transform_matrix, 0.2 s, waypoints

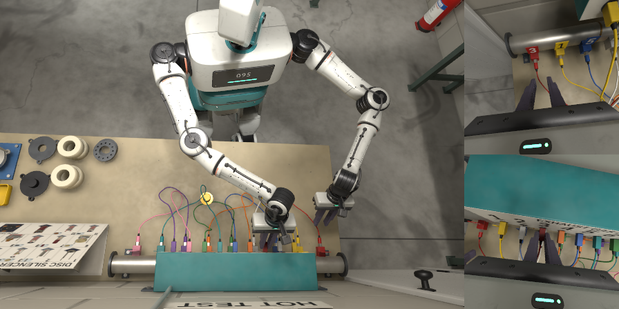R 678 -4 216, 42 -8 -91, -19 -98 0, 15. L 642 247 132, 42 -8 -90, -19 -98 -1, 29. Base. Camera 655 -210 1214, -30 15 -94, 19 98 9
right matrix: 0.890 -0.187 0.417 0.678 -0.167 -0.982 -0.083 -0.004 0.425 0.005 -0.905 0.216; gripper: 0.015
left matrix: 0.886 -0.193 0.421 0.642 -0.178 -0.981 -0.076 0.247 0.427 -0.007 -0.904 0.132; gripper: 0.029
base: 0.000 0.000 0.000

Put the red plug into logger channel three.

right matrix: 0.877 -0.182 0.445 0.690 -0.165 -0.983 -0.077 -0.006 0.452 -0.006 -0.892 0.218; gripper: 0.005
left matrix: 0.889 -0.186 0.419 0.643 -0.170 -0.983 -0.075 0.248 0.426 -0.004 -0.905 0.131
